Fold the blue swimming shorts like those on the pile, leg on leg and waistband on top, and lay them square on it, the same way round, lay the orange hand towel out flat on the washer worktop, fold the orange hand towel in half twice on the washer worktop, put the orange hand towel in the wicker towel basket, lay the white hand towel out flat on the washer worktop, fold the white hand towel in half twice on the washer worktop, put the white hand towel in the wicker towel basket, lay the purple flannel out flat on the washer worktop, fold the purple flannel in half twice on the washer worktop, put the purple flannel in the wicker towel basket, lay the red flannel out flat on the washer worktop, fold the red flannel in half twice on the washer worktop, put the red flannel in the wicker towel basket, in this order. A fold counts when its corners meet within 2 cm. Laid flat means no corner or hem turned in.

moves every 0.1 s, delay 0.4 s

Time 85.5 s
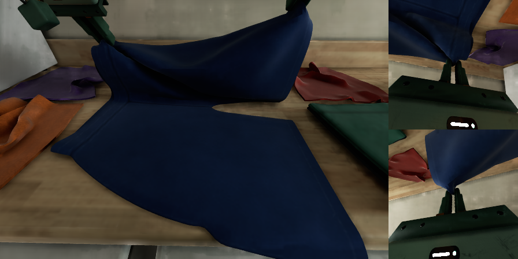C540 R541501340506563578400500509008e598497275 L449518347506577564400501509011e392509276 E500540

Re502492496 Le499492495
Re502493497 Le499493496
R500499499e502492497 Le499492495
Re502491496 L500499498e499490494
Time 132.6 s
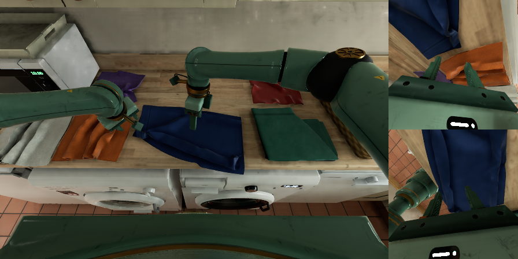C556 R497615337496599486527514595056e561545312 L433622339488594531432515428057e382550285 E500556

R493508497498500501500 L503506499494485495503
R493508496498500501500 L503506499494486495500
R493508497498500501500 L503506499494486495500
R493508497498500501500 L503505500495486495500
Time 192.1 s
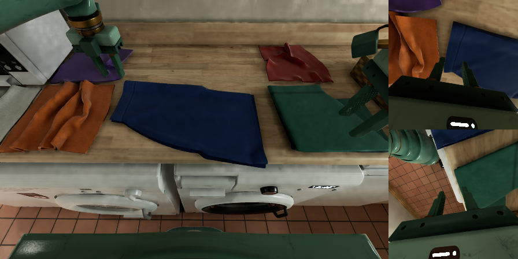C556 R574562297500600500510500599041e631523258 L434576352501600500600499494041e391528293 E500556

L491500499 B500491500
L490500499 B500490500
L489500500 B500489500
L488500500 B500488500
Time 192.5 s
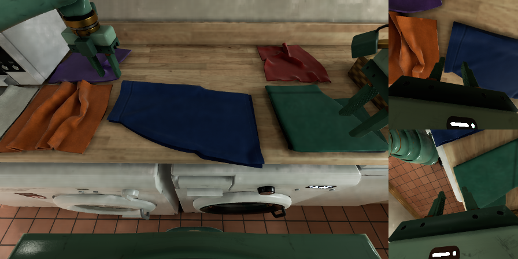C556 R574562297500600500510500599041e632523258 L431576352501600500600499494041e390528292 E500556

L487499500 B499488500
L487499500 B499487500
L486499499 B500486500
L486500500 B500485500
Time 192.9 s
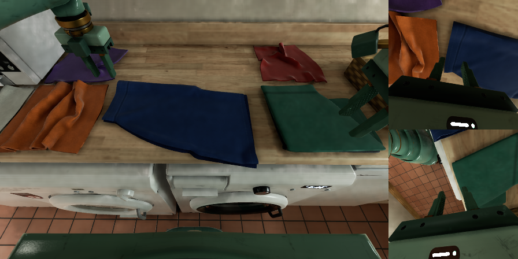C556 R574562297500600500510500599041e632523258 L426577352501600500600499494041e388529291 E500556

L485500501 B500485500
L484499500 B500485500
L483499499 B500484500
L483500499 B500483500
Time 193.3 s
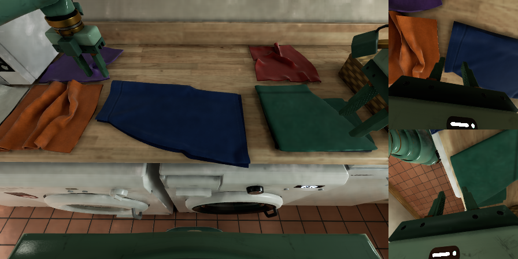C556 R574562297500600500510500599041e632523258 L421576352501600500600499494041e386529289 E500556

L484500500 B500483500
L483499500 B499483500
L482500500 B499483500
L482500500 B500483500
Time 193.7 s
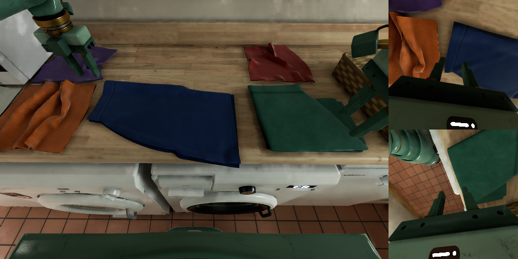C556 R574562297500600500510500599041e632523258 L414576352501600500600499494041e384529286 E500556

L483500500 B500483500
L483500500 B500482500
L482499499 B500482500
L482499500 B500483500
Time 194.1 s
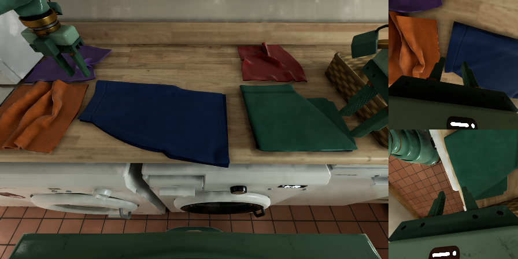C556 R574562297500600500510500599041e632523258 L406576352501600500600499494041e382530285 E500556

L483500500 B499483500
L483500500 B499483500
L484499500 B500484500
L485499500 B500485500
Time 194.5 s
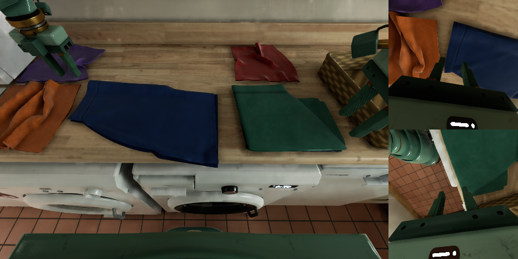C556 R574562297500600500510500599041e632523258 L398576352501600500600499494041e380530283 E500556

L484500500 B500485500
L484500499 B500485500
L486499500 B500485500
L487499500 B500486500
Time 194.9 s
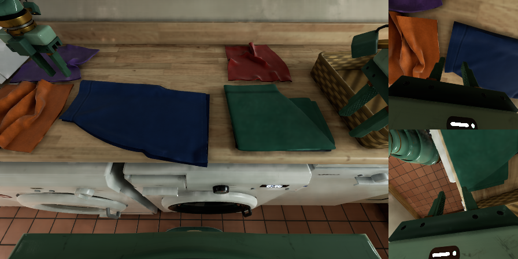C556 R574562297500600500510500599041e632523258 L391576352501600500600499494041e379531281 E500556

L487500500 B500487500
L487500500 B499488500
L489500500 B499489500
L490499499 B500490500
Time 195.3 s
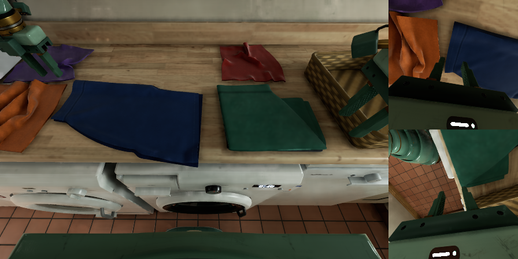C556 R574562297500600500510500599041e631523258 L386576352501600500600499494041e377531281 E500556

L490499500 B500490500
L491500500 B500491500
L493500499 B500493500
L493500499 B500494499
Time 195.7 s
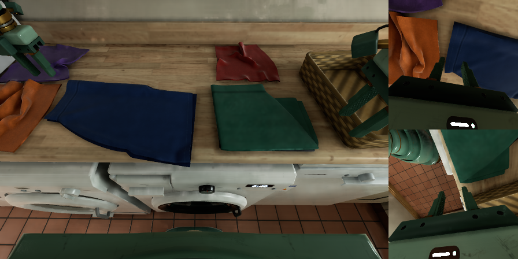C556 R574562297500600500510500599041e632523258 L380576352501600500600499494041e378531281 E500556

L494500500 B500494500
L496499500 B500495500
L497499500 B500496500
hold
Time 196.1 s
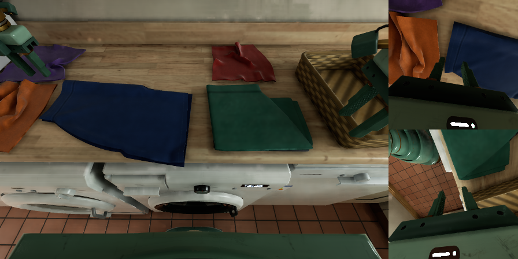C556 R574562297500600500510500599041e631523257 L376576352501600500600499494041e377531280 E500556

hold
L499500500
hold
hold
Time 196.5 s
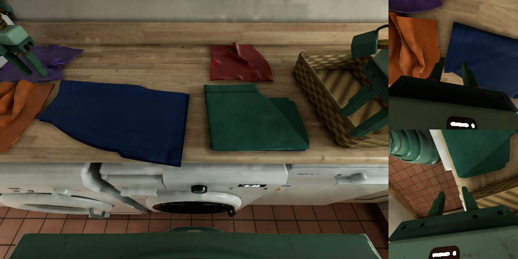C556 R574562297500600500510500599041e631523258 L374576352501600500600499494041e377531280 E500556

L501505499
L501511499500500499500
L501517498500500498500
L502520498500500498500
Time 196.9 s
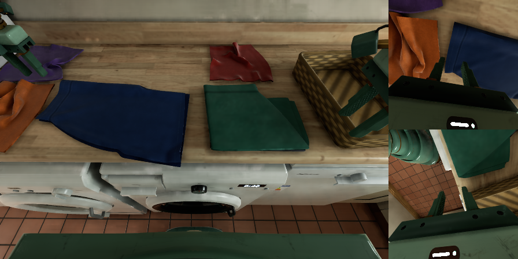C556 R574562297500600500510500599041e631523258 L374576352501600500600499494041e377531280 E500556

L503522498500500498500
L503522499500500498500
L502522499500500498500
L502521498500500497500
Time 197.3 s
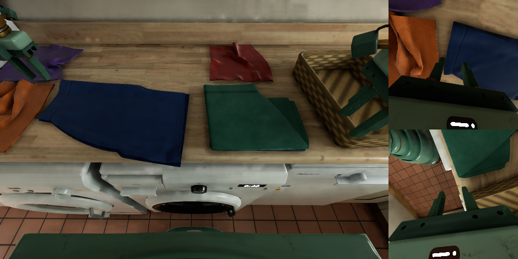C556 R574562297500600500510500599041e631523258 L375582352502600500600498494041e377534280 E500556

L502518498
L502515499
L502512499500500499500
L501508499
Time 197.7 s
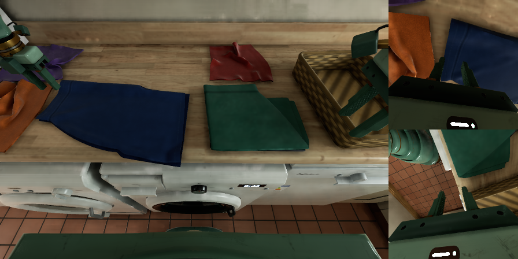C556 R574562297500600500510500599041e631523258 L376592351505600499600495494041e377539279 E500556

L500504499
L500501499
hold
hold
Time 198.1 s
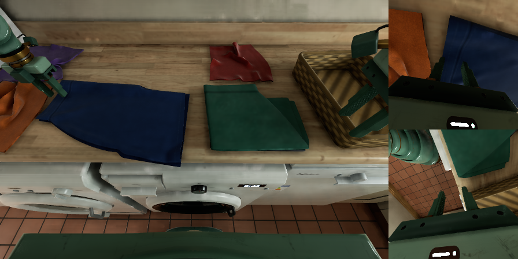C556 R574562297500600500510500599041e631523258 L377598351508600499600492494041e377541279 E500556

hold
L500501500
L500502500
L500502500
L500502499
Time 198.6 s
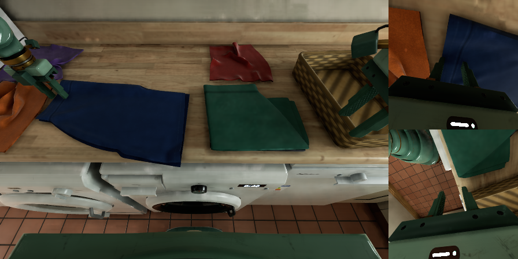C556 R574562297500600500510500599041e631523258 L377599351508600499600492494041e377541279 E500556

L500503499
L500503499
L500503500
L500503500
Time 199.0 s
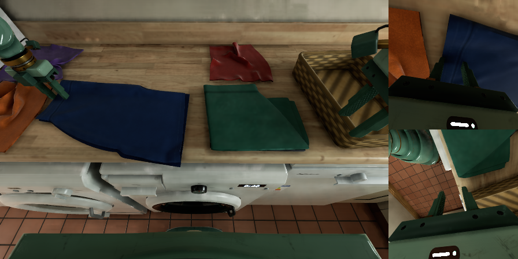C556 R574562297500600500510500599041e631523258 L377600351508600499600492494041e377542279 E500556

L500503500
hold
L501501499
hold
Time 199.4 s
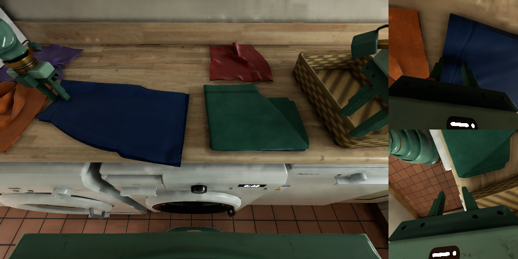C556 R574562297500600500510500599041e631523258 L377602351508600499600492494040e377542279 E500556

hold
hold
L500501500
hold
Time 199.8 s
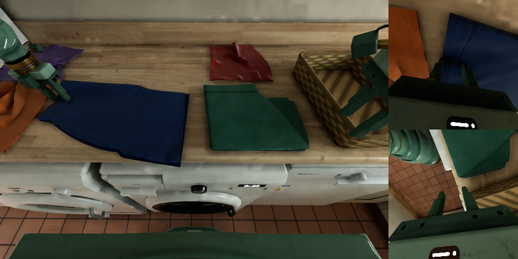C556 R574562297500600500510500599041e631523258 L377602351507600499600493494040e377543279 E500556

L500502500
hold
L500502500500500499500
L500503500
L500503499500500500493
L501503499
L502503500500500500492
L503503500
